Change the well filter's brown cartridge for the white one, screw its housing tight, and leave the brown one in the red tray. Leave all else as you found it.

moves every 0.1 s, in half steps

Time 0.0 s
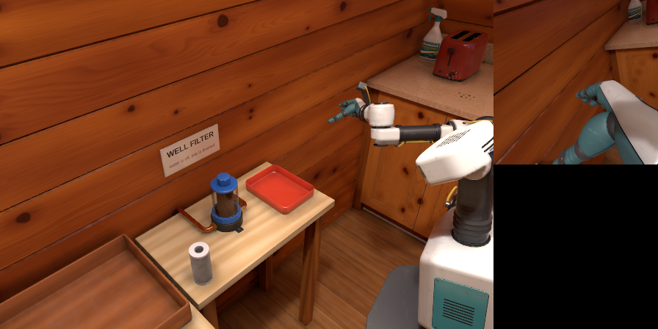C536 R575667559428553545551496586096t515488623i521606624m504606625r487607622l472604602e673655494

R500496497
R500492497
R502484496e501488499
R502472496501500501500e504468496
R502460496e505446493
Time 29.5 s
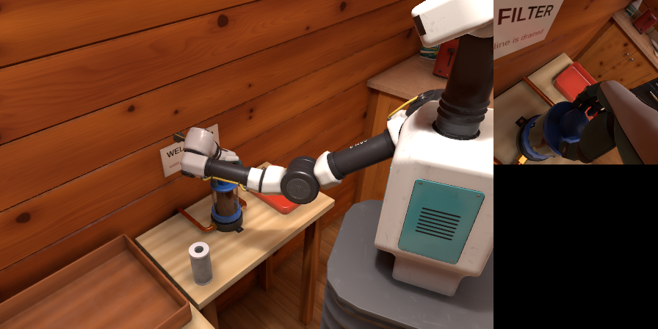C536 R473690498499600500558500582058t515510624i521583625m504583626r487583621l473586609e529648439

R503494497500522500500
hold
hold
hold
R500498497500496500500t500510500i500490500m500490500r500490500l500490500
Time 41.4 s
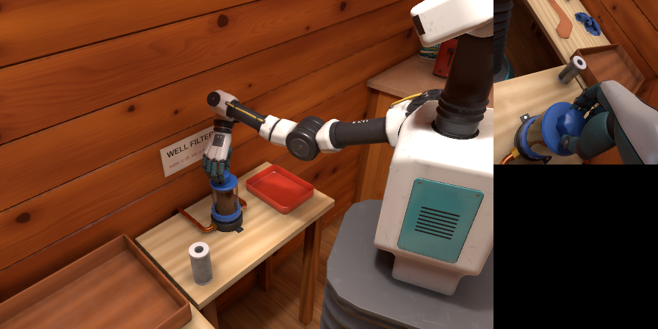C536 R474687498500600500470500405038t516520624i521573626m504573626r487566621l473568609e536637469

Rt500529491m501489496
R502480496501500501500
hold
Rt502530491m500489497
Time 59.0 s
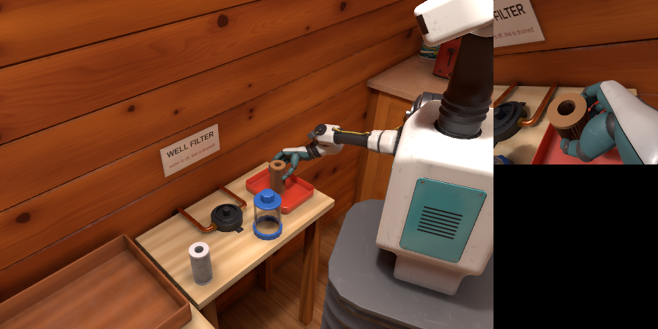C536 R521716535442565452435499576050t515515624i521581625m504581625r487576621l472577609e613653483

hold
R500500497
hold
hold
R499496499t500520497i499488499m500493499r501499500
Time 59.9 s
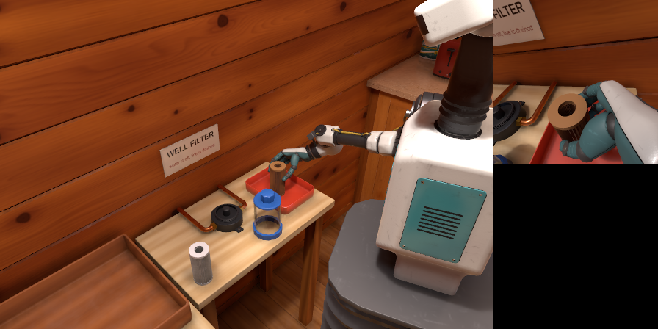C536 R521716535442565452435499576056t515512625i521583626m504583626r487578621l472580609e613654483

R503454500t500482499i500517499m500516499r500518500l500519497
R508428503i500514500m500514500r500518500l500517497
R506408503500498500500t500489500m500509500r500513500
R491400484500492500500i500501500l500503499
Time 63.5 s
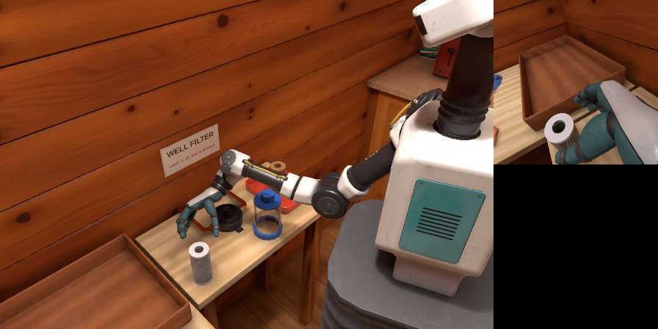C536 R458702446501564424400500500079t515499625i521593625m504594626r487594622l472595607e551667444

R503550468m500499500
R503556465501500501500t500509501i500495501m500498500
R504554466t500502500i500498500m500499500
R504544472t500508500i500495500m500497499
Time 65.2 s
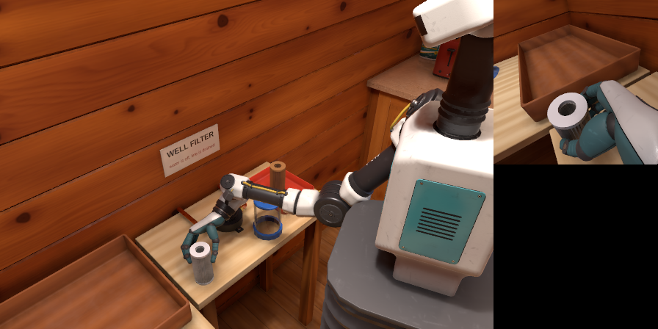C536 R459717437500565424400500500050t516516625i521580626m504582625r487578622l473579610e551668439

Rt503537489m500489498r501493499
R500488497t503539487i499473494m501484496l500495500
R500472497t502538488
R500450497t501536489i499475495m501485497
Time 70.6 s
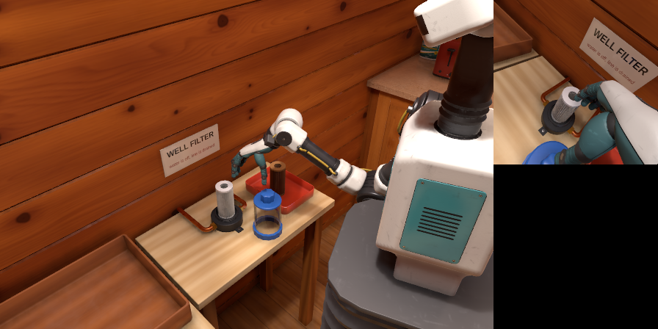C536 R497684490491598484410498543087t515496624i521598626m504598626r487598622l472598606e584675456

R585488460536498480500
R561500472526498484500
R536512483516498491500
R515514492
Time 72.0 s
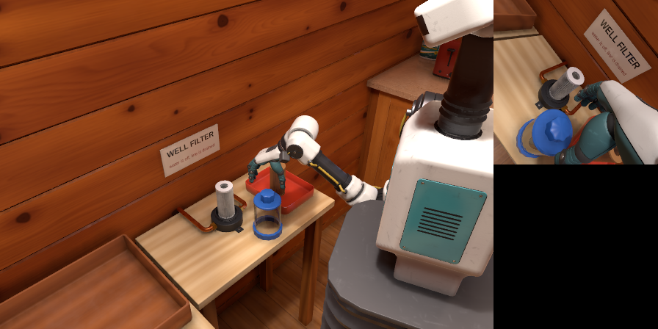C536 R509686486500600500409500542087t515496624i521598626m504598626r487598622l472598606e588679443

hold
R499512499t500506500i500495500m500495500r500495500l500495502
R499530499t500512500i500489500m500489500r500489500l500490503
R500548497t500512500i500489500m500489500r500489500l500491503
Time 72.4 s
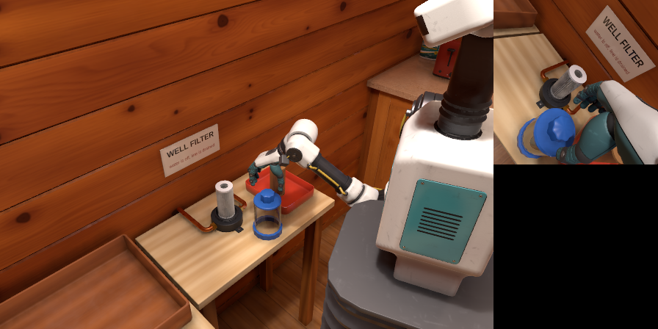C536 R508690486500600500409500542071t515504625i521590626m504590626r487590622l472590608e589680442

R500552497t500506500i500495500m500494500r500495500l500494501
R500548497t500510500i499495500m500498499r500495500l500496500
R499536499t500503500i500496500m500496500
R499520499t500510499i500494499m500496499l500499500
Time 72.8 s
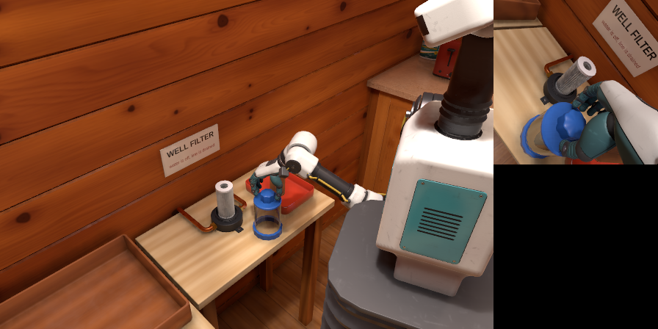C536 R508699486500600500409500542056t515513625i521583626m504584625r487584622l472585609e593681438

Rt501523496i500487499m500491499
Rt500498500i500501500m500499500
Rt500491501i500504501
Rt500487501i500505500
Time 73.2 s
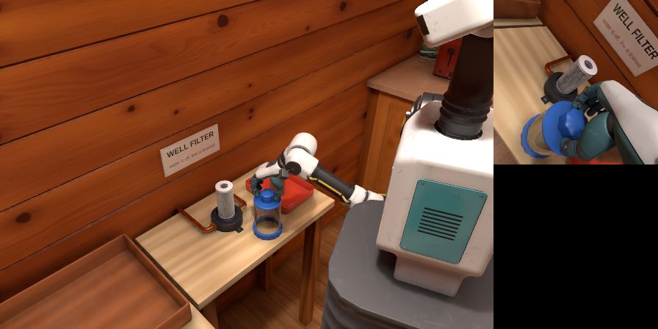C536 R509699486500600500409500542053t515513625i521582626m504582625r487584622l472585609e593681438

Ri500501500
Rt500512500i500489500m500488500r500488500l500487500
Rt500512500i500488500
Rt500512500i500488500m500488500r500487499l500489500
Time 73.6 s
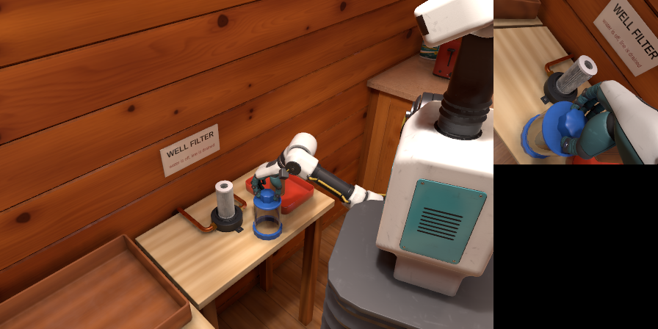C536 R508699486500600500409500542041t515518625i521574626m504573626r487573622l472573609e593681438

Rt500500499i500499500m500499500
Rt501515496i499492498m500497498l500498500
Rt502531491i499484496m500493497
Rt504541485i499478493m501489496
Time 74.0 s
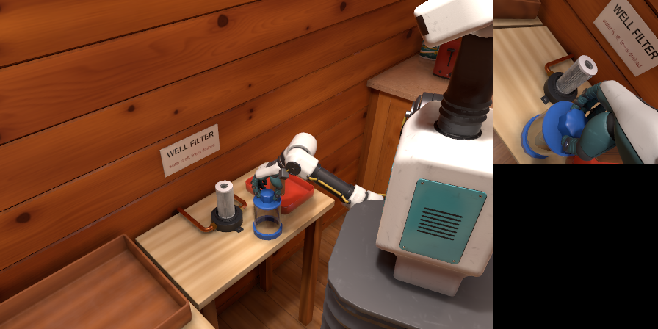C536 R508699486500600500409500542038t515520624i521573626m504573625r487568621l472570609e593681438

Rt504539486
Rt504539486i499476493m501486496r500498500l500498500
hold
R499488499
R499474499500498500500t504538486
R499450499500496500500t503536488i499477494m500487496
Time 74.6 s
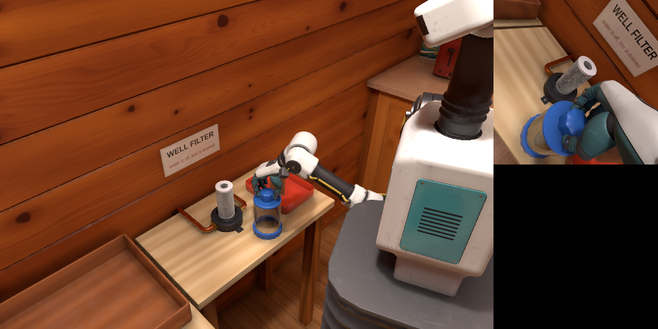C536 R508698486500600500409500542038t515521624i521573626m504573626r487566621l472568609e593681439

R499428499500492500500t503534488i499478494
R499404499501492501500t503533489
R500394497500490500500t503532490i500479495m501488497
R497390497500490500500t503531490
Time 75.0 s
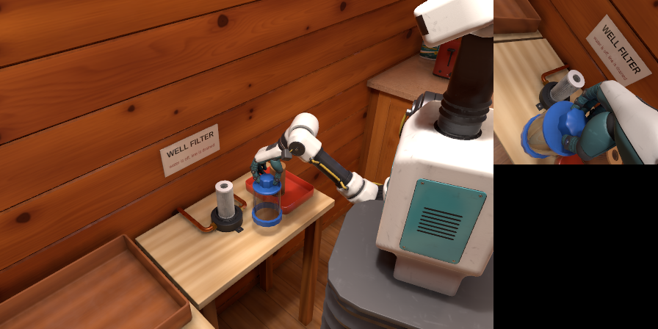C536 R508681486500600500407500537038t515521624i521574626m503573626r487566621l472568609e588678447

R496392498500488500500t502530491i500480495
R483396502500484500500t502529491
R463406510500476500500t502528492i499481495m501489496
R438426519500468500500t502527492i498482495
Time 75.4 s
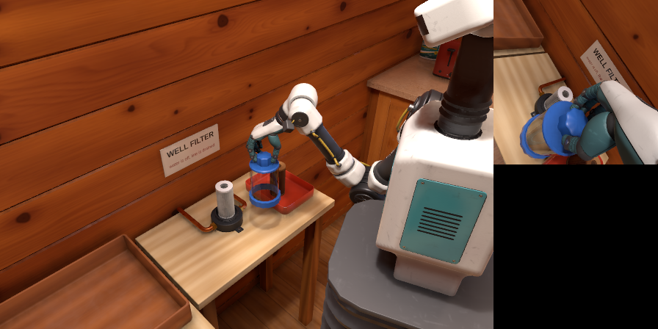C536 R505662487500600500403499526038t515521624i522573626m504573626r487566621l472568609e577672460

R417450525500460500500
R404468528500456500500
R402478530500456500500t502530491i499481495
R405486530500454500500
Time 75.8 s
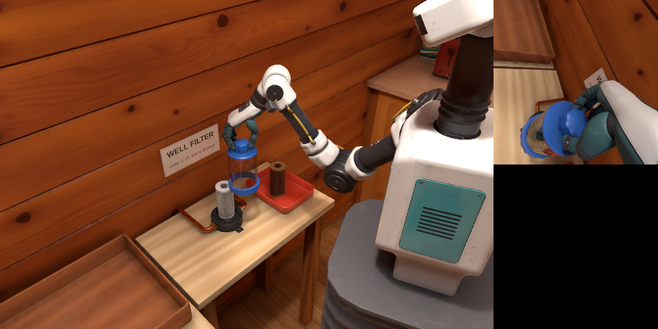C536 R487655493501600500400501497038t515520624i521573626m504573626r487566621l472568609e559661466

R408494530501448501500t503531490i500480494m500488496
R433516521500440503500
R466546510500430503500
R491570502500420503500t502532490i499480495
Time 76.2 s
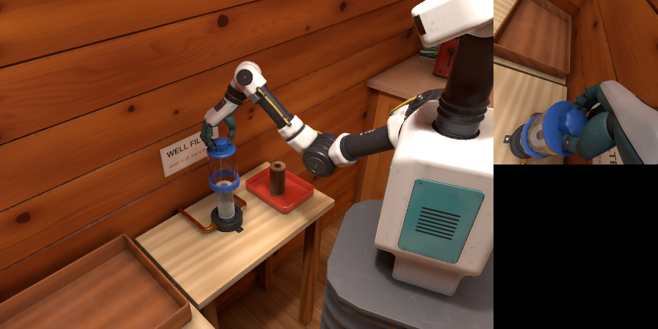C536 R473658497501600500410501457038t515520624i522573625m503573625r487566621l472568609e548650469

R501576499500418503500
R501576499501420501500
R500570497501426501500t503532490
R500562497501434501500
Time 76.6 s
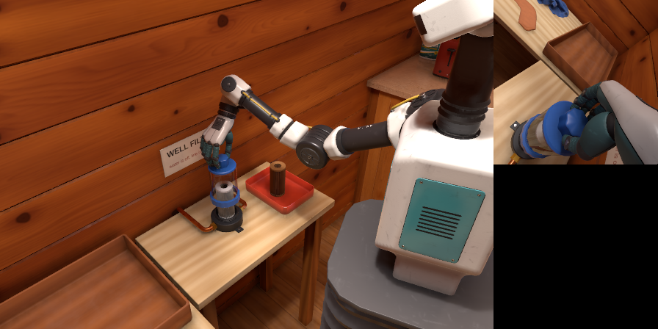C536 R473675498500600500445500416038t515521624i522573626m503573625r487566621l472568609e542644470

R502550496500446500500
R503538497500464500500
R504528496
R504520496
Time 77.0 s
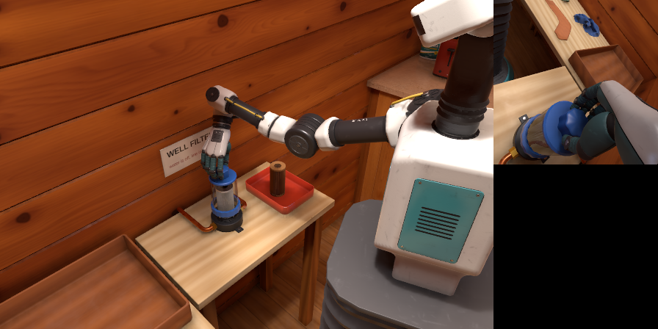C536 R473684498500600500470500405038t515521624i522573626m503573625r487566621l472568609e535635470

R503508497501500501500
hold
hold
hold
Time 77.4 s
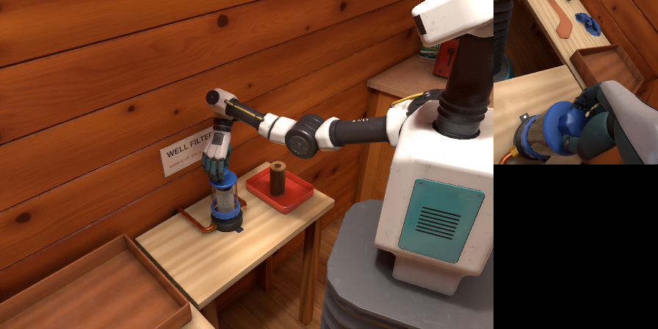C536 R473686498500600500470500405038t515521624i522573626m503573625r487566621l472568609e536635469

hold
hold
R504494496
R506492495
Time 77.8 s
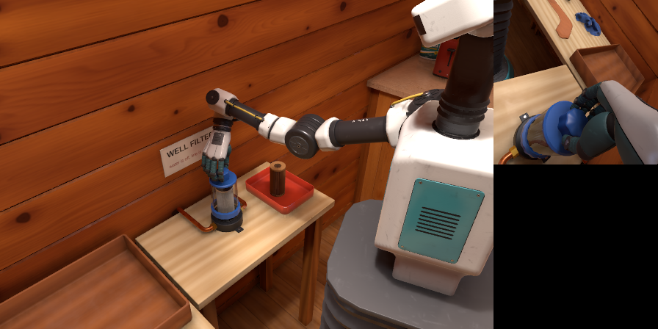C536 R473686498500600500470500405038t515521624i522573626m503573625r487566621l472568609e536636469

hold
hold
hold
R500500497
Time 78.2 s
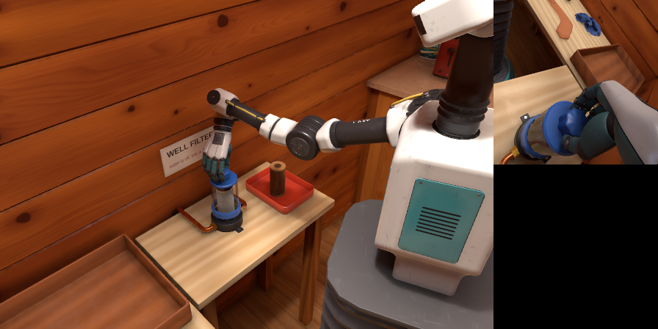C536 R474686498500600500470500405038t515521624i522573626m503573625r487566621l472568609e536636469

R499506496
R500512494
R502510496500504500500
R503506497500520500500t503531491m501488496
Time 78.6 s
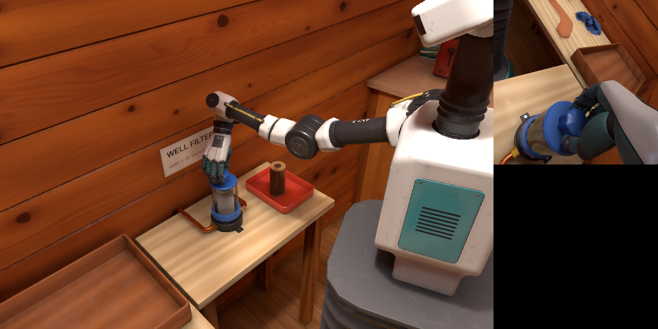C536 R473689498500600500469500405038t516521624i522573626m503573625r487566621l472568609e536636469

R501498499501540501500
R501498499500560500500
R500498497500574500500
R500498497500594500500
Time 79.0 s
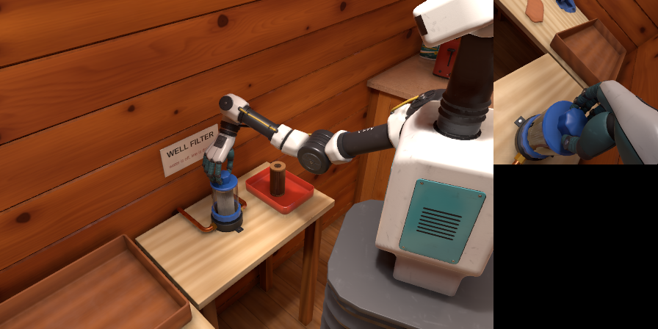C536 R474689498500600500437500422038t516521624i522573626m504573625r487566621l472568609e546650468

R500498497500608500500
R500500497500618500500
R500500497500622500500
R500500497500620500500
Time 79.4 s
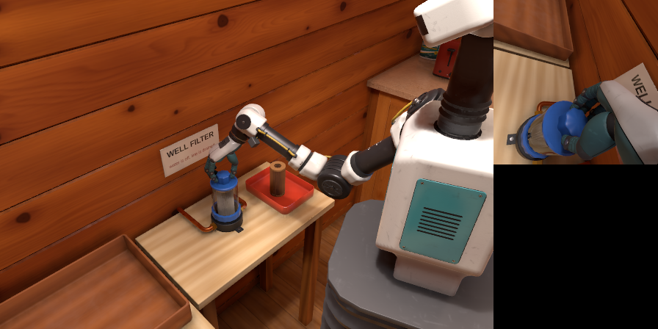C536 R473689497500600500401500489038t515520624i522573626m504573625r487566621l472568609e558665458

R499500499500620500500
R499500499501622499500
R500500500501622499500
R500500500501622499500
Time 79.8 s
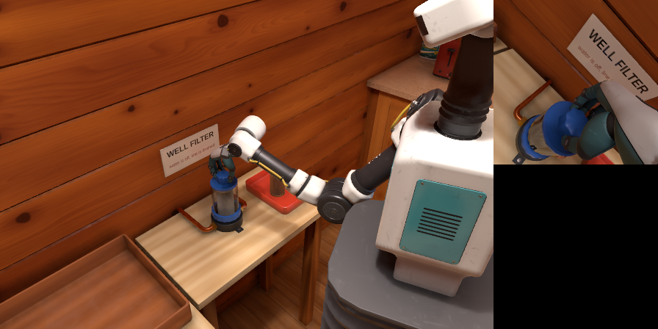C536 R473689497499600499424500565038t515520624i522573626m504573625r487566621l472568609e553669441

R500500500501624499500
R500500500501622499500
R501500499500622497500
R503500500500620497500
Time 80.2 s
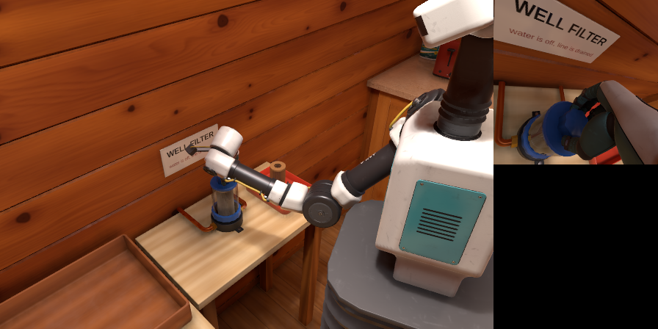C536 R473689498499600500497500600038t515520624i522573626m504572625r487566621l472568609e541662434

R503498500500616497500
R503498500501594499500
R504498499501568499500
R504498499500538500500
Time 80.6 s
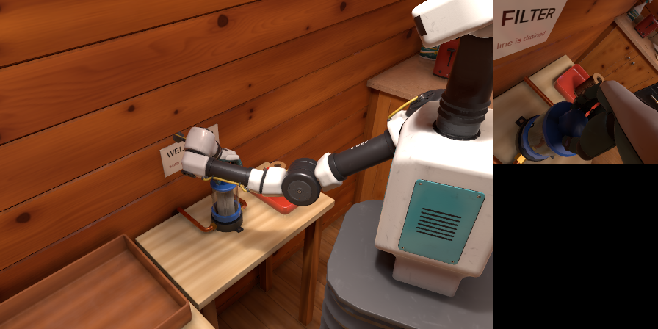C536 R473689498500600501558500581038t514520624i522572626m504572625r487566621l472568609e529648439

hold
hold
Rt505531491i498482495m501489497
hold
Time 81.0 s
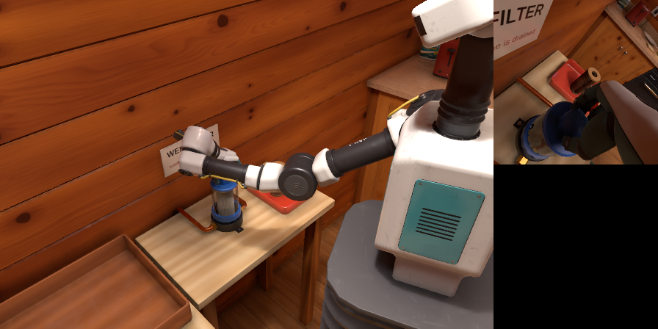C536 R473689498499600501564500577038t514520624i522572626m504572625r487566621l472568609e528646440

Rt502516497i499491498m500494499
R503496497t499500500i501500500m499500500
R503496497499490499500t499498500i501502500m500502500r500502500l500502500
R503496497499474499500t499497500i500504500m500504500r500505500l500505500
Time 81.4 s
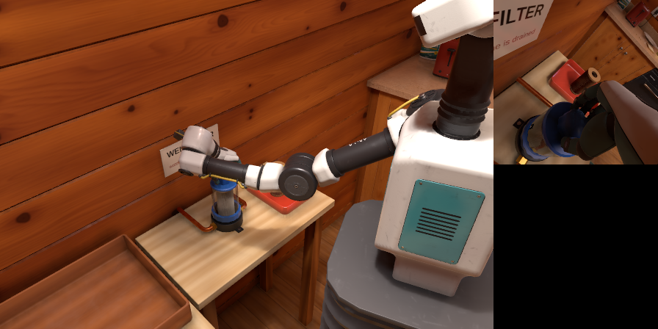C536 R473689498500600500562500578042t515517625i522574626m503573625r487566621l472569609e528647440

R502496496500448500500t500491499i500510500m500510500r500515500l500516500
R502496496500420500500t500491499m500508500l501513500
R500498494500400500500t500494500i499505500r500511500
R502496496501386501500t501500500l500504500
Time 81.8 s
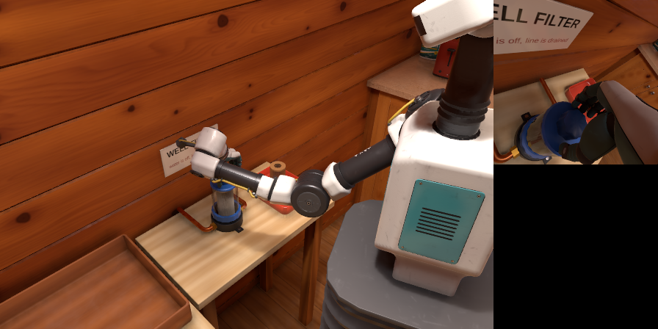C536 R473689498500600500518500598060t514508624i522583626m504582625r487581621l473583609e537658435

R502496496501380501500
R501496499501378501500t500502500
R501496499500376500500
R500496497500378500500t500501500
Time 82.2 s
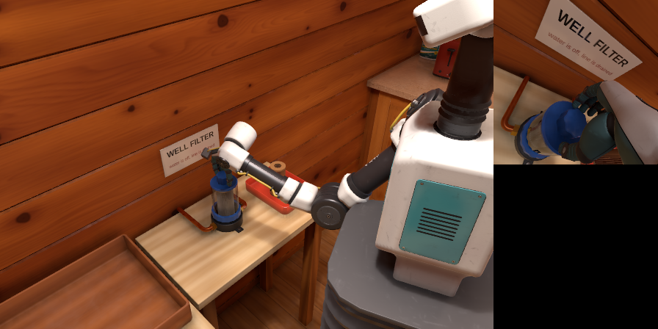C536 R473689498500600500440500580058t515510624i521583626m504582625r487583621l472586609e550668437

R500496497500378500500
R500496497500376500500
R502494496500376500500
R502494496499376501500
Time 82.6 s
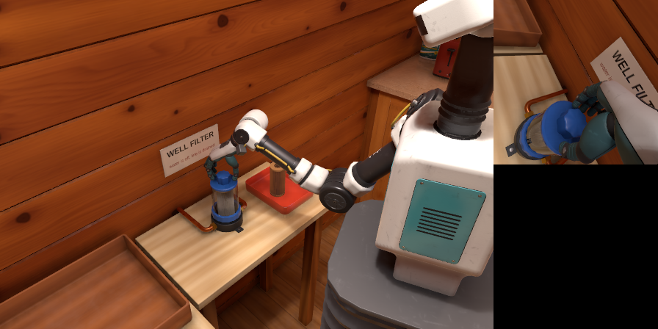C536 R473689498501600501400500509057t515510624i521583626m504582625r487583621l472586609e557667453

R503494497497376500500
R503494500497380500500
R501494499497388500500
R501494499497400500500
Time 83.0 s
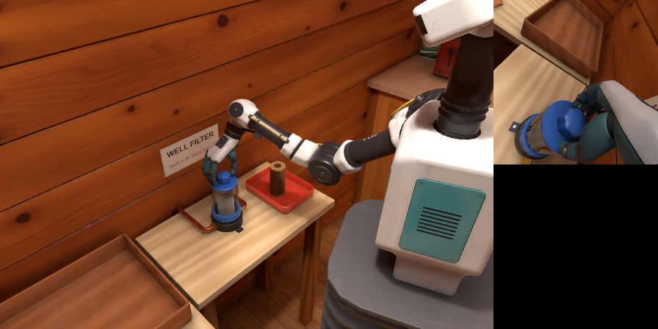C536 R473689498500600501426501433057t515510624i521583626m504582625r487583621l472586609e549654467

R502494496499414501500
R502494496500434500500
R503494497500452500500
R503494497500474500500
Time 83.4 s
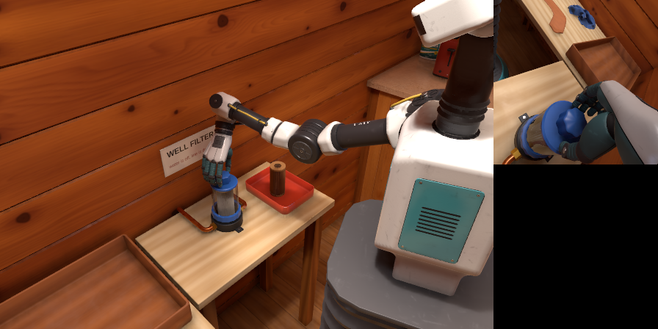C536 R473689498500600500466500406057t515510624i521583626m504582625r487583621l472586609e537637469

hold
hold
hold
R502498496500504500500t500507500i500495500m500494500r500494500l500495500
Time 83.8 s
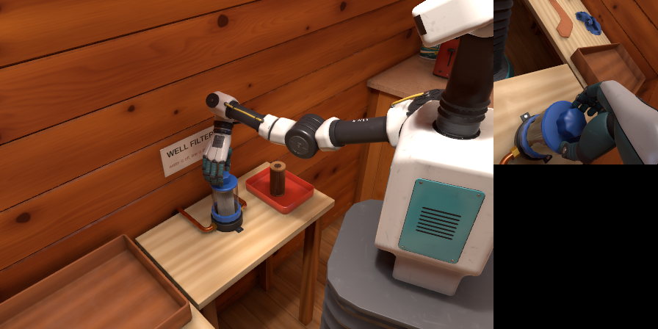C536 R473688498500600500470500405057t515510624i521583626m504582625r487583621l472586609e535635469

R503500494500508500500t500513500i500489500m500488500r500488500l500489500
R503500497500514500500i500488500m500488500r500488500l500489500
R503498497501518499500t500510500i500494500m500494500r500493500l500490500
R503498497503532500500t501505499i500495499m500498499r500495500
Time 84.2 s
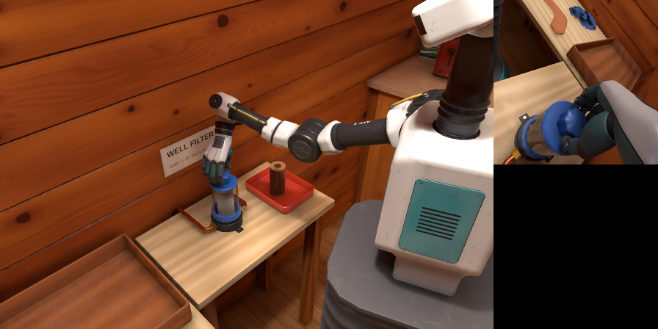C536 R473689498500600500462500408040t514519625i521575626m504574626r487571621l472573610e538639469

R503498497501548501500t503521495i499487497m501494497
R501498499500570500500t504535488i499480494m501489496
R500498497500586500500t505538486i499478494m501488496
R502498496500602500500t505539485i499475493m500485496r500498500l500498500
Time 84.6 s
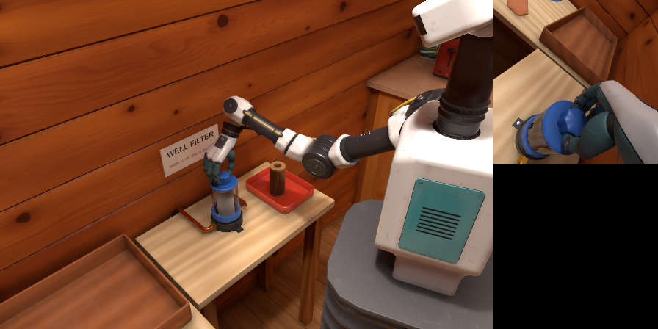C536 R474689498500600500426501432038t515522624i521575626m504574625r487568621l472570610e549654467

R500498494500610500500
R499498496500614500500
R499498496500618500500t505536486i499475493
R497500497500618500500t505535488i499477494m501486496
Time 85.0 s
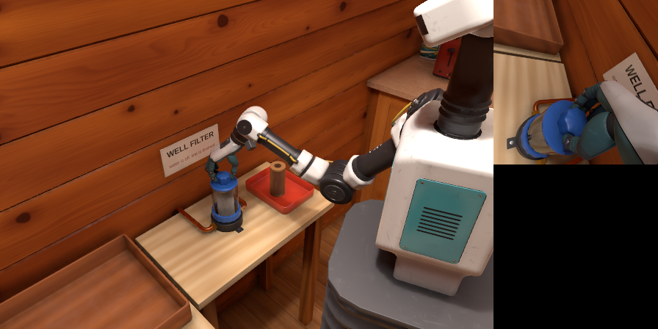C536 R474689498500600500400500493037t514522624i522574626m503574626r487566621l472568610e558667455

R497500497501618499500t504533489i499478494m501487496
R499500499501616499500t504532489
R499500499501616499500t504530490i498480495m500488497
R499500499501616499500
